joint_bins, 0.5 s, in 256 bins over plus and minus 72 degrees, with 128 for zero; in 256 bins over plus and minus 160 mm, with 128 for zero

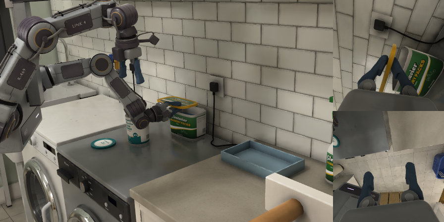R joints 152 -7 33 60 71 -84 105, 413 -94 404, 3 10 -99, 59 -81 -7, 72. L joints 104 14 14 80 37 74 107, 587 350 164, 91 39 12, 11 7 -99, 3. Torso joints 516. Base. Camera 441 -1309 678, 6 95 -30, 100 -8 -6

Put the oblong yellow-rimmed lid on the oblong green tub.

128 128 128 128 128 128 128 255 122 126 125 117 122 123 126 0 128 128 128 128
